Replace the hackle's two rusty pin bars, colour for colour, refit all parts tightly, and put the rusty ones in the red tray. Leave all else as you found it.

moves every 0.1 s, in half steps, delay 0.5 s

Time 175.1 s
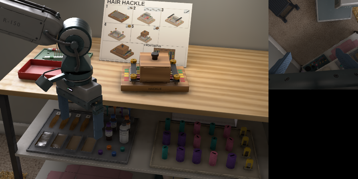C529 R470627426500600500424500565110e386546419

hold
R500496500
R500490500e500490500
R500480500e500478500
R500468500e502466501
R500460500e500460500
R500450500e500456497
R500446500e498456496
R500450500e498456499
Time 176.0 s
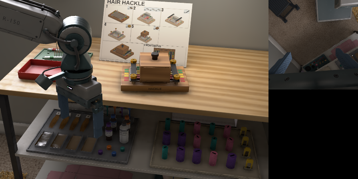C529 R470625426500600500424500565110e386544418

R500454500e500458500
R500460500e500458500
R500460500e500458500
R500460500e500458500
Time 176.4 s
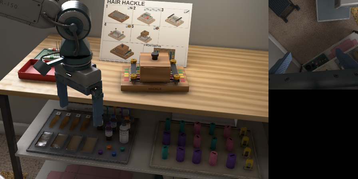C529 R471615426500600500424500565110e386535418

R500458500e500458500
R500458500e500458500
R500458500e500458500
R500460500e500458500
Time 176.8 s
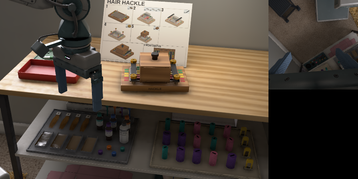C529 R470606426500600500424500565110e386526418

R500458500e500458500
R500456500e500458500
R500460500e499458502
R500458500e500458500
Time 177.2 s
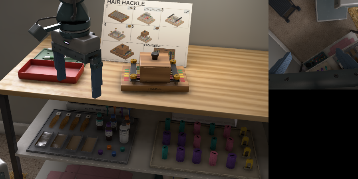C529 R471597426500600500424500565110e386517418

R500460500e500458500
R500458500e500458500
R500460500e499458502
R500458500e500458500
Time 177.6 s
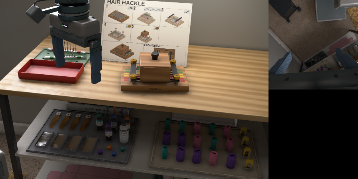C529 R471588426500600500424500565110e386508418

R500460500e500458500
R500466500e502458504
R500476500e502462507
R500486500e501478506
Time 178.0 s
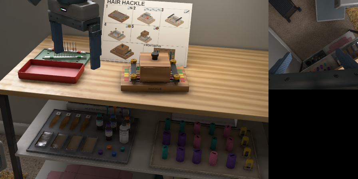C529 R471579426500600500424500565110e386500418

hold
hold
hold
hold
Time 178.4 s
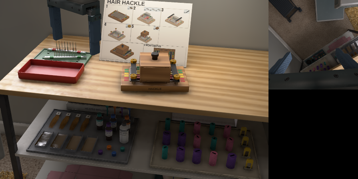C529 R470572426500600500424500565110e386491418

hold
B507500496
B520500489
B534499480
B546499473
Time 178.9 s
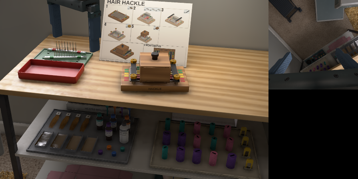C529 R470572426500600500424500565110e386490419

B555498469
B561498467
B564498465
B563498467
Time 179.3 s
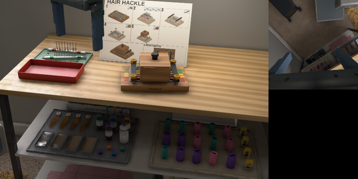C529 R475571429500600500426500567110e391490423

B557498469
B549499473
B538499480
B526500486
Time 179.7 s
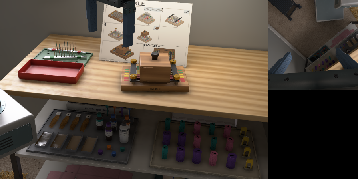C529 R491572435500600500432500573110e404490435

B511500494
B503500504
B500500515
B503500528
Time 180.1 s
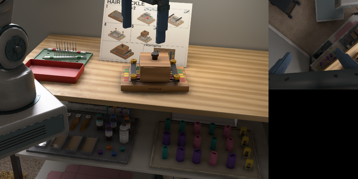C529 R509572441500600500438500579110e422490449

R503502504 B505500541
R501500503 B506500551
B507500560
R499498502 B508500567
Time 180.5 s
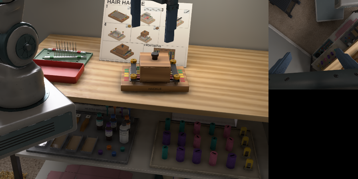C529 R512571443500600500439500579110e428490453

B509500574
B509500579
B510501582
B510501583
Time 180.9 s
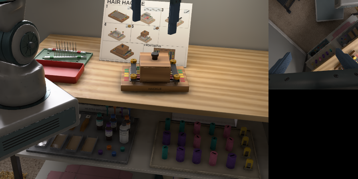C529 R514572459500600500429500570110e429490457

B510501582
B509501579
B509500574
B508500567
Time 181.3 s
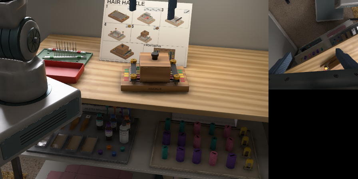C529 R513571481500600500417500555110e430490462

B507500559
B506500550
B505500539
B504500527
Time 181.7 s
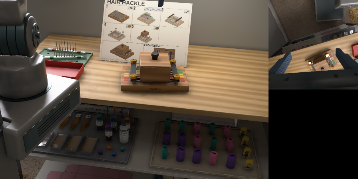C529 R506571510500600500405500532110e430490471

R501500497 B502500514
hold
R501500497
hold
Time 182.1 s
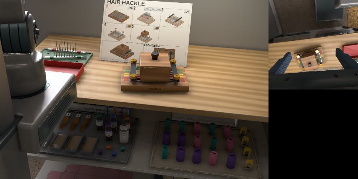C529 R498571525500600500401500517110e429490475

hold
hold
E499501
E483507
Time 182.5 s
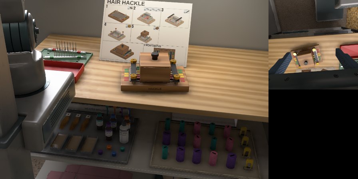C529 R497571527500600500401500515110e429490476

E455518
E424531
E407538
E411537
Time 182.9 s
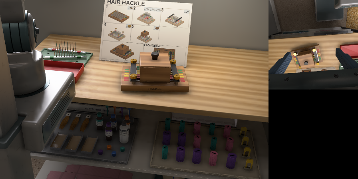C529 R497571527500600500401500515110e429490476

E437526
hold
hold
hold
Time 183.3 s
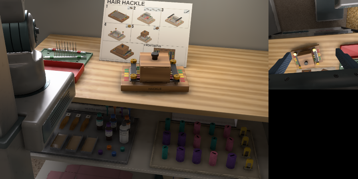C529 R497571527500600500401500515110e429490476

hold
hold
hold
hold
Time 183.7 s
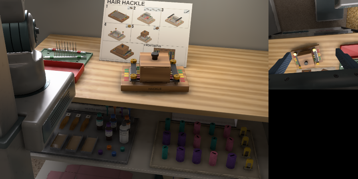C529 R497571527500600500401500515110e429490476

B507500500
B522500499
B538500499
B548500498
B549500498
B541500498
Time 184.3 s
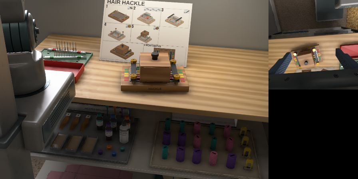C529 R497571527500600500401500515110e429490476

B526500499
hold
hold
hold
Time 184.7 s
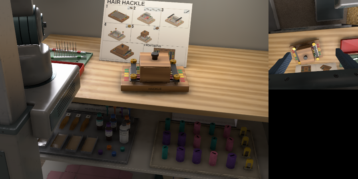C529 R500572546500600500401500515110e432490494

hold
hold
hold
hold
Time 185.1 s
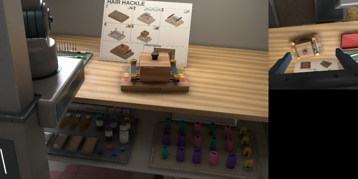C529 R501571552500600500401500516110e433490501

hold
R507516510500498500460
R515536519500498500460
R524564539500496500460e486510632
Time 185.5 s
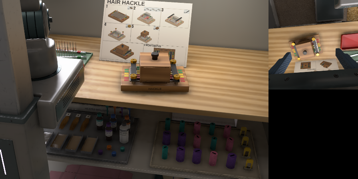C529 R501572551500600500401500516110e433490500

R536586550500494500473e501524657
R543602554500492500500
R544604555500492500500
R543604557501492499500
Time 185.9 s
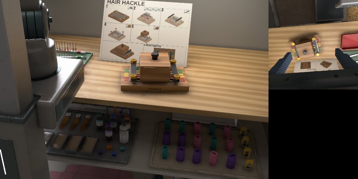C529 R502574552500600500401500515092e433490503

R543602557501492499500
R543602557501492499500
R542602558501492499500e558568579
R542600558503492500500e556572572
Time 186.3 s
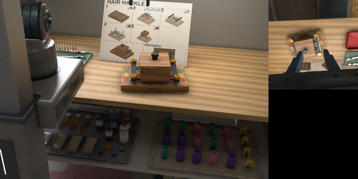C529 R511594564500600499400500510050e435497539

R539594555503492500500
R530572544
R519546529501496499500
R508520515
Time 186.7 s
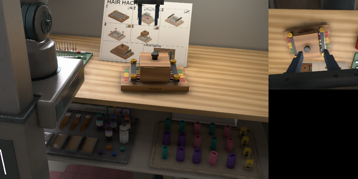C529 R520616576500600499400500504050e447511558

hold
R500498503
hold
hold
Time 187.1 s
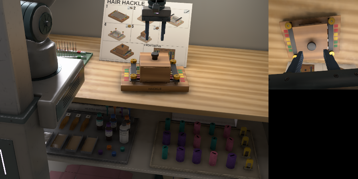C529 R526631584500600500400500500050e455521567

R500500500
R500508500
R501522499
R501544499
R501564499499500499500
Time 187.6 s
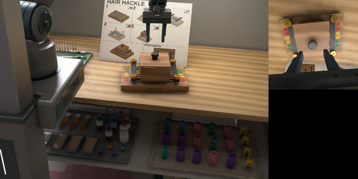C529 R526633585500600500400500499050e457523568

R501568499
R501560499
R501544499
R500528500
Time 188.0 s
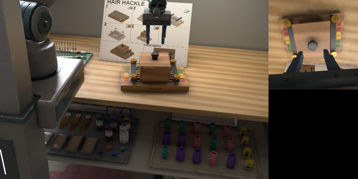C529 R527637585500600500400500499050e458525569

R499514501e500512508
hold
R500500500
hold
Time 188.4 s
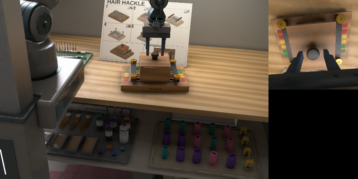C529 R527650585501600499400501499050e463532572

R501500499500500500460
R500500500500500500460
R500500500500500500460
hold
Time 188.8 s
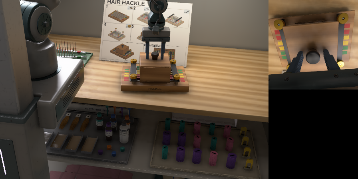C529 R527652585501600500400501499050e463533573

hold
hold
R500482500
R500464500
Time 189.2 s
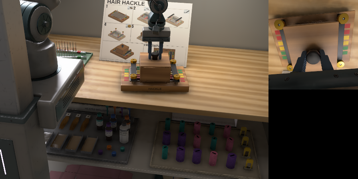C529 R527652585501600500400501499031e463533573

R500442500
R499426499
R497410500
R492408500e463456479
R462436503
R427470505
R395492503
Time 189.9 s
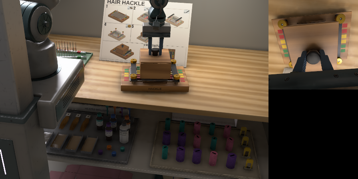C529 R527643585501600500400501499031e460527570

R381496504
R374498506e419462479
R374498506e419468479
R374500505
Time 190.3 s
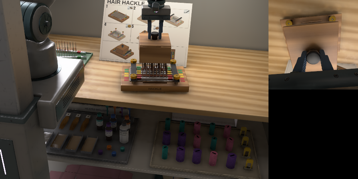C529 R524628585501600500400501499031e453520567

R380500502499500501500
R405512502
R436530501
R470558502
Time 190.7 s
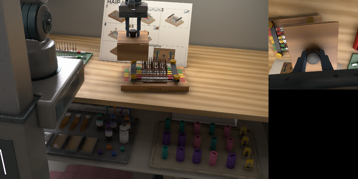C529 R500628586501600500400501499031e438511562

R490578502
R500588500
R501586499e538548553
R501578499
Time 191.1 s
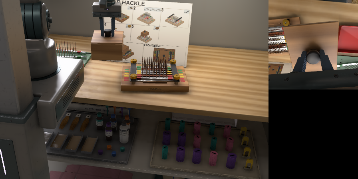C529 R474629587501600500400501499031e423506557

R500566500
R500546500
R500526500
hold
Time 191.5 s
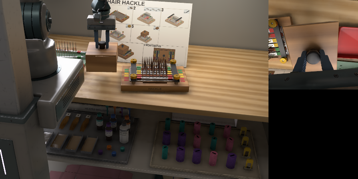C529 R472644587501600499400500499031e428512565

hold
R500500500
hold
R500500500500500500519
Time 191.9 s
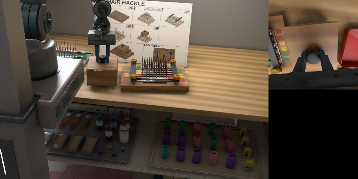C529 R472659587500600499400500499031e436521573

hold
hold
hold
R500496500
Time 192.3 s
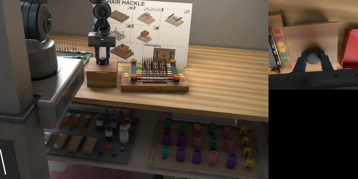C529 R472659587501600499400501499031e436521573

R500480500
R500462500500502500500
R499456499500518500500
R500462497500538500500
R501474499500562500500e456496500
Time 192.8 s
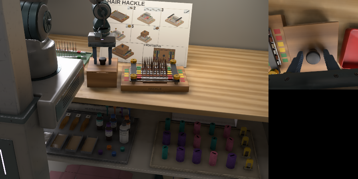C529 R472659587501600499400501499050e436521573

R503482500500580500494
R503488497499590499500
R506492497499592499500
R508496494500592500500
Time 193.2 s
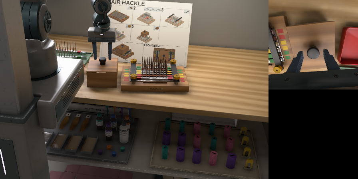C529 R472653587500600500400501504050e432518570

R511498494500594500500e474520519
R515498490500594500500e475524521
R517498491500594500500e481524520
R521500487500594500500e488524519
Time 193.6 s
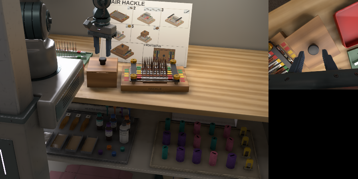C529 R473648587501600499421501561044e422519572

R524500486500594500500e492524520
R524502484500592500500e495526520
R528502482499592499500
R530504479499594499500
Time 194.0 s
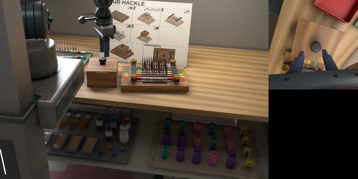C529 R475648585501600499477501597044e418523576

R533504479501594499500
R536506476501594499500e515530522
R539506476500592500500e518534525
R537506478500592500500e519534523
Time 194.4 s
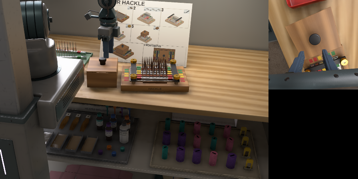C529 R480648582500600499543500590044e417529580

R533506479500592500500e522530518
R529506481500594500500e518530516
R528506482499594499500e516530515
R526506484499594499500e515528514
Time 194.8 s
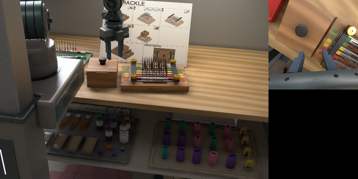C529 R486648578501600500587500550044e419533583

R526506484500594500500e517526514
R526504484501594499500e519526512
R526504484501594499500e517526511
R525506482500592500500e520526511
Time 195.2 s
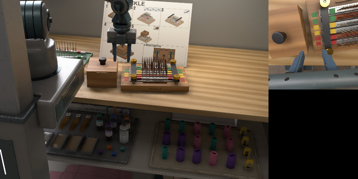C529 R493650574500600500599500485044e423540587

R526506484500590500500e522524509
R524504486499580499500e519520506
R517502488500564500500e514516505
R508500494500536500500e509508503
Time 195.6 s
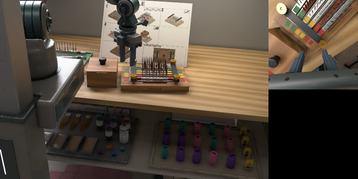C529 R499651570501600500561499420044e427547591

hold
hold
hold
R499518501
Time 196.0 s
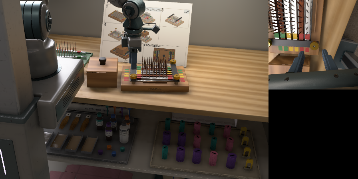C529 R504652567501600499510499400044e431550592

R496538502
R496552502
R496552502
R497540500e510530507
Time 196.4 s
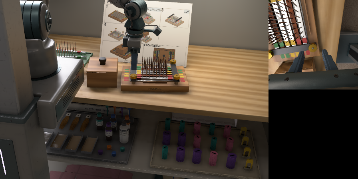C529 R505652566501600499494500400044e432551592

R499526501e503522506
R500512500
R500504500500500500460
R500498500500500500460
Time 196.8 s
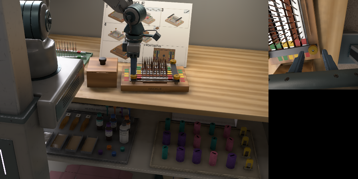C529 R505660567501600499494499400044e434557594

R500498500500500500462
hold
R500498500500492500500
R500498500500450500500
